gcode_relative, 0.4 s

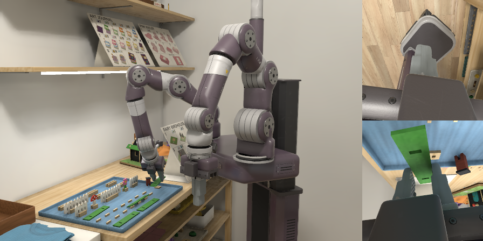R 223 -329 71, -36 -46 -81, 82 -57 -4, 27. L 300 300 193, 0 0 -100, 48 -88 0, 0. Base. Camera 685 1183 550, -35 -93 -14, -93 36 -1

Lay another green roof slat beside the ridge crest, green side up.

T1 G91 G1 X30.1 Y-84.1 Z31.5 A1.0 B6.3 C10.4 S0.0
T2 G91 G1 X0.2 Y-0.5 Z0.1
